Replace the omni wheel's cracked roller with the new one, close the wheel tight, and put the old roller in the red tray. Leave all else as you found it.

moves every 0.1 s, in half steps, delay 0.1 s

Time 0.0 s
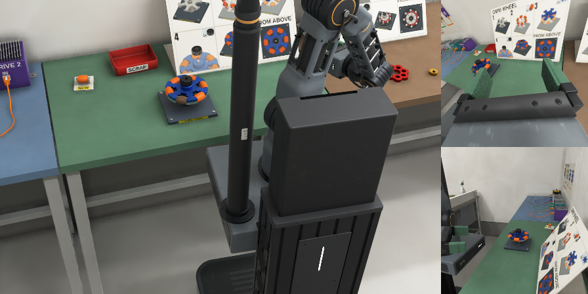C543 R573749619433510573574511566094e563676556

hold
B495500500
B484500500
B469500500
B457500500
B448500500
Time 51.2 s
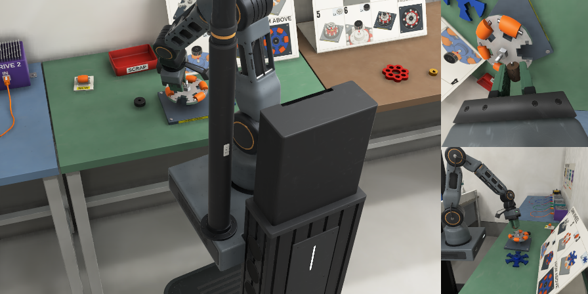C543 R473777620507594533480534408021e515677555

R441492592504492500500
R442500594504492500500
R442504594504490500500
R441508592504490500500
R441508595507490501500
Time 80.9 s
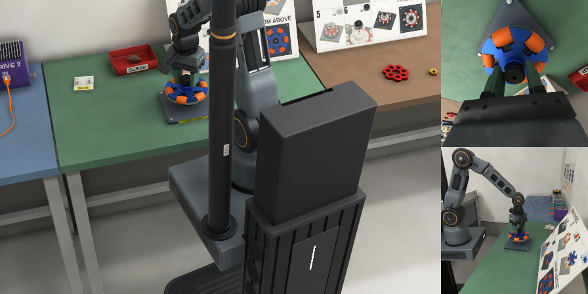C543 R482782624501600500402501521041e514680565

R500500500500384500500
R500500500500384500500
R500498500500384500500
R500498500500382500500
R501500502500382500500
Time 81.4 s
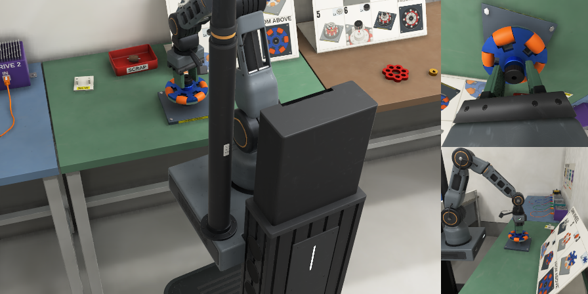C543 R482782624501600500438500421041e514680565

R500500500500384500500
R500500500500386500500
R500500500499384498500
R500500500499384498500
R500500500500388500500
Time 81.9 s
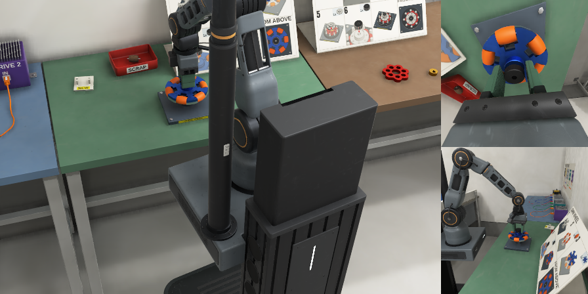C543 R482782624501600499543499410041e514680565

R500500500500404500500
R500500500500424500460
R500500500500458500500
hold
hold
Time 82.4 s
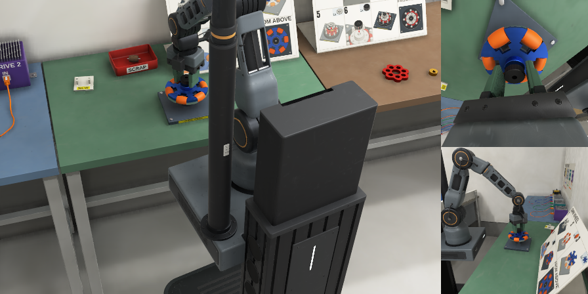C543 R482782624501600500585499447041e514680565

hold
hold
R500500500500504500500
R500500500500530500500
R500500500500560500500
